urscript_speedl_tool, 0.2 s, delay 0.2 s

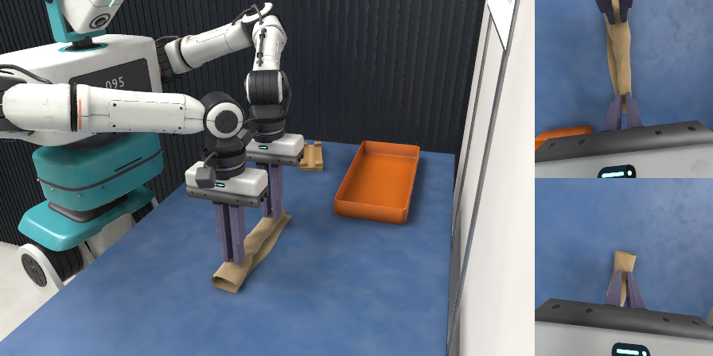R -84 476 640, -1 100 -1, -93 0 37, 10. L -14 476 783, 1 100 0, -93 1 37, 11. Base. Camera 515, -2 45 89, 100 5 0

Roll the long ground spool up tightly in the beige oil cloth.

speedl(in_tool([-0.002, -0.028, -0.026, 0.00, 0.00, 0.00]), a=5) # right
rq_move(235) # right
speedl(in_tool([0.001, -0.023, -0.027, 0.00, 0.00, 0.00]), a=5) # left
rq_move(234) # left
set_base([0.000, 0.000, 0.00])
